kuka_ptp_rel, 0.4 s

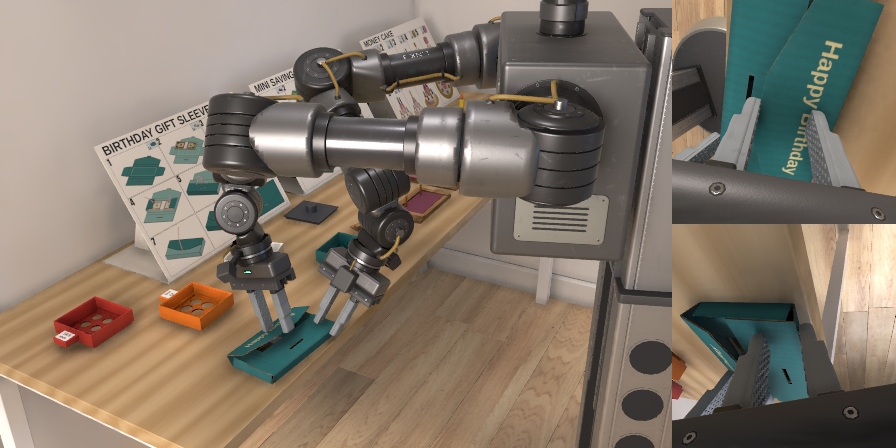R joints 87 -14 -121 115 -71 -44 151, 394 50 27, 45 21 -87, -85 40 -35, 25. L joints 92 1 -120 81 -71 21 53, 474 90 44, -27 13 -95, 86 -40 -30, 38. Torso joints 691. Base. Camera 147 1102 736, 19 -88 -43, -98 -19 -4

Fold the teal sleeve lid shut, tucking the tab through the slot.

R: PTP_REL {A1 -0.05, A2 -0.07, A3 -0.02, A4 0.09, A5 -0.18, A6 -0.11, A7 0.23}
R: GRIP(19.8)
L: PTP_REL {A1 0.02, A2 0.03, A3 0.05, A4 0.04, A5 -0.11, A6 0.11, A7 0.02}
L: GRIP(26.6)
